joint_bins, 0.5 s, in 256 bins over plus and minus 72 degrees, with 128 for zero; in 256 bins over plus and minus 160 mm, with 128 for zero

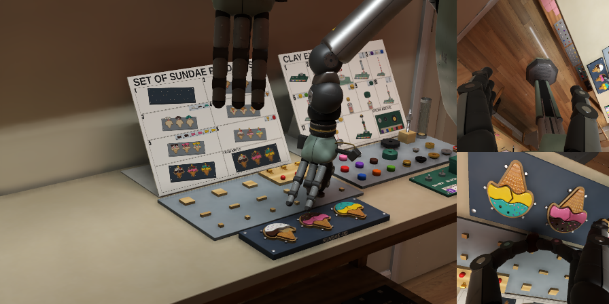R joints 48 93 -94 113 -46 -13 43, 270 -497 54, 0 2 -100, 49 87 2, 12, tips 0 -17 129, 23 97 134, 0 13 130, -23 97 134. L joints 152 32 -127 114 -72 47 -107, 449 185 507, 0 0 -100, 0 -100 0, 126, tips 0 76 145, 23 -74 147, 0 -74 147, -23 -74 147. Torso joints 813. Base. Camera 434 1120 765, 3 -93 -36, -100 -4 4

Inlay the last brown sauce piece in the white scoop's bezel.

143 108 124 135 111 115 67 18 128 128 128 128 128 128 128 128 128 128 128 128 128 128 128 128 128 129 128 255 128 128 128 128 128 128 128 128 128 128 128 128 126 128 128 128
